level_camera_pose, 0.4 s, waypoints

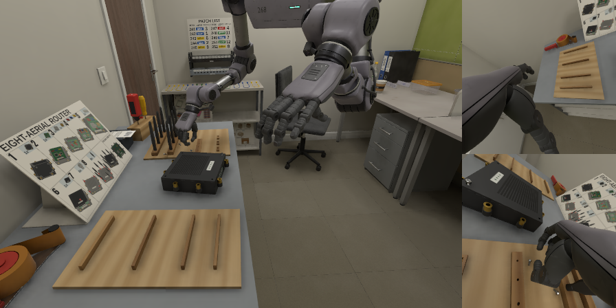R -198 460 969, 1 100 0, -49 0 -87, 10, tips 15 29 108, 22 64 109, 5 44 74, -11 40 66, -27 38 59. L 125 196 447, 0 100 0, 82 0 57, 96, tips 15 37 107, 29 -132 104, 5 -133 105, -19 -133 101, -45 -125 82. Base. Camera 1366, -2 47 88, 100 3 0
R451615492501600500451500413010t500500500i500500500m500500500r500500500l500500500 L531549362500600500582500557096t500500500i500500500m500500500r500500500l500500500 B500500500

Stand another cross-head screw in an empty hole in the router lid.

R450625493500600500444500417010t501500500i500499500 Li500500499
